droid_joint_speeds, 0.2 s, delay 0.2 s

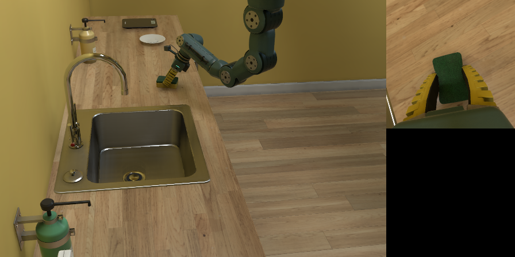R joints 56 -4 41 70 20 -83 -38, 296 -401 939, 50 -14 -86, -27 -96 0, 50. Torso joints 407. Base. Camera 471 1413 1822, -14 -84 -53, -99 15 2

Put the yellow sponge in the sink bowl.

[-0.40, -0.65, 0.26, 0.65, -0.19, -0.18, 0.39, 0.48, 0.000, 0.000, 0.000, 0.00]
